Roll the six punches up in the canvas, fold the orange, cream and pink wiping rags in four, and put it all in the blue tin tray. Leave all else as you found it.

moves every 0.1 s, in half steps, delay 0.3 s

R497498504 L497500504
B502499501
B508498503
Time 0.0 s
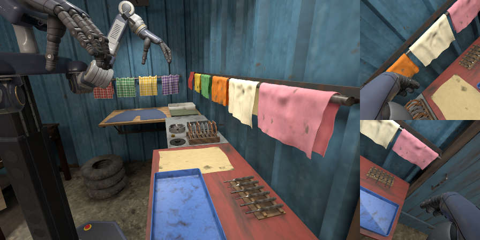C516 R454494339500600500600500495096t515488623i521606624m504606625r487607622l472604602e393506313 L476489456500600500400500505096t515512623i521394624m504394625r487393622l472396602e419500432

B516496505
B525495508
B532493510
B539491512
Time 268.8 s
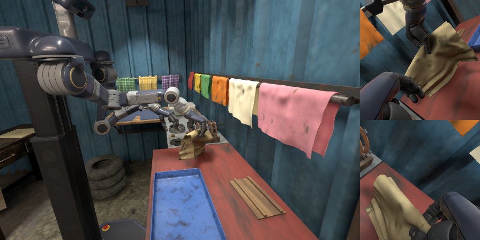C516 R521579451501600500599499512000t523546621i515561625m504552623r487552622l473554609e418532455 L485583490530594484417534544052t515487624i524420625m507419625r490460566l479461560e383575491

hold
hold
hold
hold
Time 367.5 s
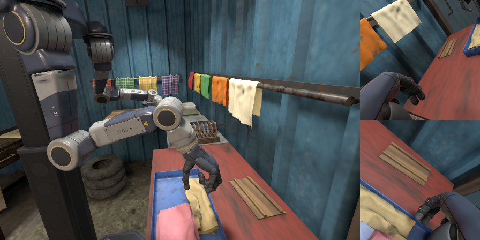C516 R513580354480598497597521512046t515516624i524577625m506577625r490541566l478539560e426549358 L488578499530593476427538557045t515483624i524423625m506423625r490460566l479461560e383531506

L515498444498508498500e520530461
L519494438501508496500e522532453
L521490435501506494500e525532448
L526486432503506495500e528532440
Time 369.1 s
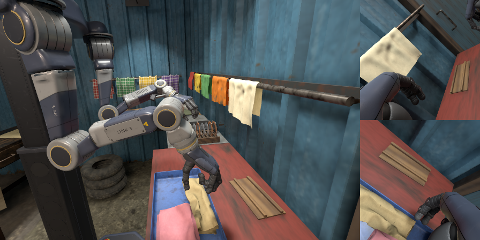C516 R513580354480598497597521512046t515516624i524577625m506577625r490541566l478539560e426549358 L514555454543589482436544563045t515483624i524423625m506423625r490460566l479461560e412548453

L514436511498478502500e555458432
L507440516496476501500e552456437
L503444517493476503500e546454444
L496450518493478505500e542452451
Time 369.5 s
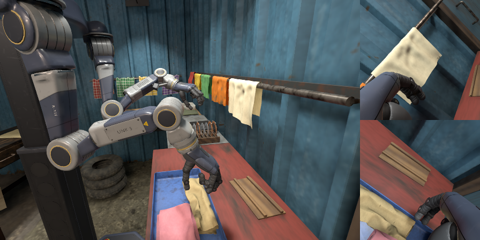C516 R513580354480598497597521512046t515516624i524577625m506577625r490541566l478539560e426549358 L520538454546588490426544551045t515483624i524423625m506423625r490460566l479461560e428539432

L494454521493480505500e539452459
L490462520491482504500e534454464
L490468518491482504500e531458469
L489472516493484505500e526462475
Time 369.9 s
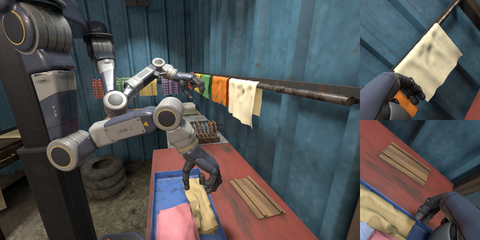C516 R513580354480598497597521512046t515516624i524577625m506577625r490541566l478539560e426549358 L520528458545589493418544537045t515483624i524423625m506423625r490460566l479461560e435531423

L489476514493488503500e520466480
L490482510493490503500e515472485
L490488508495492503500e512480490
L493492507e509488494
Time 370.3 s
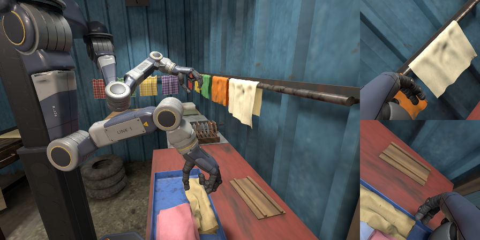C516 R513580354480598497597521512046t515516624i524577625m506577625r490541566l478539560e426549358 L518522461543590493413543523045t515483624i524423625m506423625r490460566l479461560e441522416

hold
hold
hold
hold
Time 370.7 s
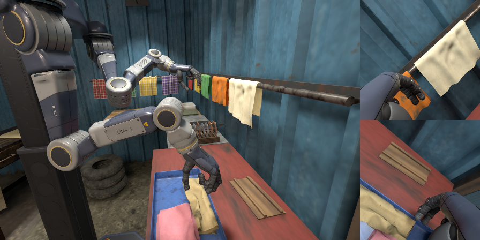C516 R513580354480598497597521512046t515516624i524577625m506577625r490541566l478539560e426549358 L517520463542591492411542518045t515483624i524423625m506423625r490460566l479461560e444517413

hold
L497500504
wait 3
R497490504500500498500 L498494500500498500500
R496478507499500494500 L500490498
R495460513500498488500 L505484495498496500500
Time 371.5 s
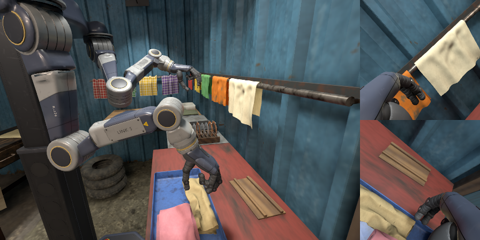C516 R513580354480598497597521512046t515516624i524577625m506577625r490541566l478539560e426549358 L517520463542591492411542518045t515483624i524423625m506423625r490460566l479461560e444517413

R498444518503496484500 L510478492
R502430523504496482500 L513472488500496500500
R505422527502496480500 L515470489500494500500
R508420530502496478500 L517470487500494500500
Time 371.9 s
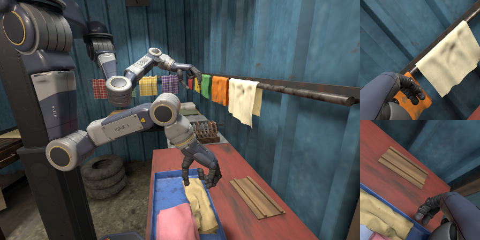C516 R513575356484599497598516513046t515516624i524577625m506577625r490541566l478539560e425549359 L518518462542591492411542516045t515483624i524423625m506423625r490460566l479461560e445516413

R512422531504498480500 L519470487500494500500
R514422533504496480500 L517472487500494500500
R515424536504496480500 L519474487500494500500e502478488
R516424534504496482500 L519476486500496498500e502478488
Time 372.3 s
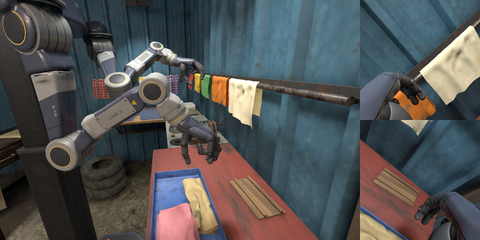C516 R515559361500600499599501516046t515516624i524577625m506577625r490541566l478539560e425549358 L522512460542591494410542512045t515483624i524423625m506423625r490460566l479461560e446513411

R518426534503496484500 L519476487500496498500
R521426537503496484500e557490483 L517478487500496500500
R523428539503496486500 L517480489500496500500
R525430538503498486500 L517482487500496500500
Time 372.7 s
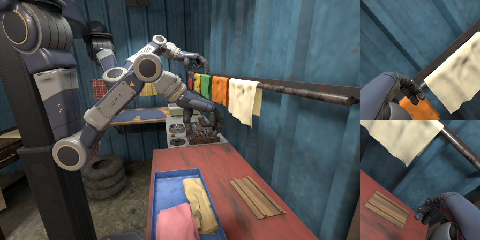C516 R520540369515599502597485519046t515516624i524577625m506577625r490541566l478539560e435548356 L527506456542591496410542509045t515483624i524423625m506423625r490460566l479461560e447507408

R529432540503498486500 L517484489500496498500
R530432541502496488500 L515484489500496498500
R531432539502496488500 L515484489
R535434540502496488500 L517484489500498500500
